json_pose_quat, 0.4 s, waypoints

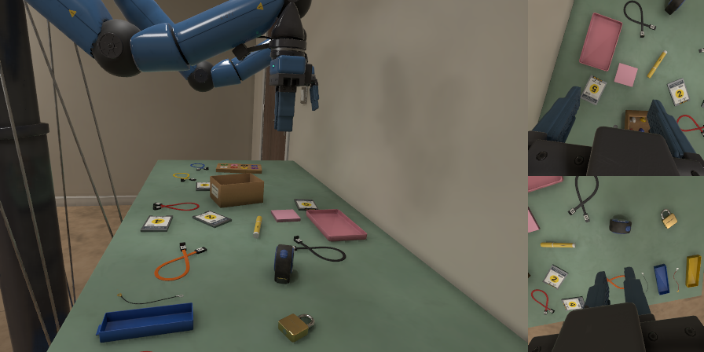R 639 -76 323, 1 0 -100, 35 -94 1, 23. L 635 307 347, 19 -32 -93, -85 -52 0, 88. Base. Camera 728 -692 384, -19 95 -26, 98 21 5
{"right": {"position": [0.639, -0.076, 0.323], "rotation": [0.002, 0.984, 0.176, 0.003], "gripper": 0.023}, "left": {"position": [0.635, 0.307, 0.347], "rotation": [0.094, 0.857, -0.478, 0.166], "gripper": 0.088}, "base": [0.000, 0.000, 0.000]}

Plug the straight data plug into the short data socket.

{"right": {"position": [0.683, 0.033, 0.365], "rotation": [0.003, 0.974, 0.224, -0.010]}, "left": {"position": [0.664, 0.403, 0.371], "rotation": [0.148, 0.771, -0.588, 0.192]}}
